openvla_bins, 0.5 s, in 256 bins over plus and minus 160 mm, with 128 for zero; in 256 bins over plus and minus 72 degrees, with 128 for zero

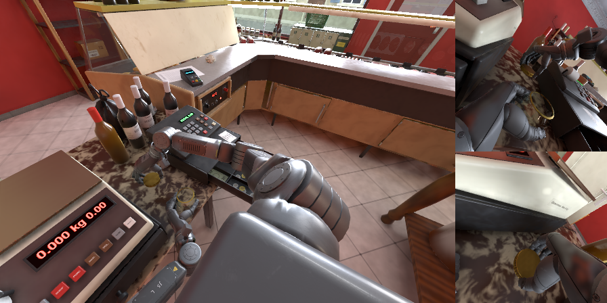R -327 117 707, -4 69 72, -94 21 -26, 60, tips 15 8 125, 21 83 125, 4 82 125, -12 75 121, -27 86 109. L -168 195 672, 25 -49 84, 96 22 -15, 74, tips 16 -3 125, 21 -95 127, 4 -89 125, -12 -91 122, -28 -92 108. Camera 673, 4 -70 -71

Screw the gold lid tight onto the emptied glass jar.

148 111 98 130 92 91 120 128 128 128 128 128 128 128 128 128 128 128 128 128 126 128 128 128 128 128 128 128 157 128 128 128 128 128 128 128 128 128 128 128 128 128 128 128
